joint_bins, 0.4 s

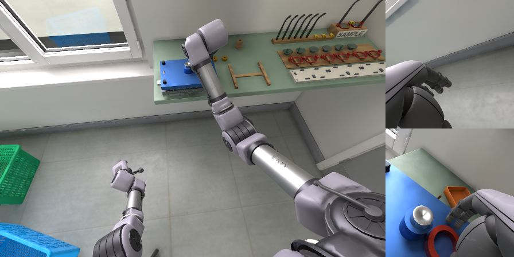R joints 47 14 82 -4 -95 22, 645 -428 895, 0 0 -100, 86 -52 0, 68, tips 15 5 124, 24 89 125, 5 89 125, -11 40 66, -27 37 59. L joints 40 -14 4 -62 -16 62, 617 80 479, 0 0 -100, -100 0 0, 96, tips 15 12 123, 26 -105 124, 5 -106 125, -16 -106 122, -40 -102 103. Torso joints 288. Base. Camera 212 -41 1384, 38 -31 -87, -62 -78 0

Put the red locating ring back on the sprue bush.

128 127 128 126 128 129 156 128 131 128 128 124 128 128 124 128 128 128 128 128 128 128 128 128 128 129 128 127 255 128 128 128 128 128 128 128 128 128 128 128 128 128 128 128 128 128 128 128
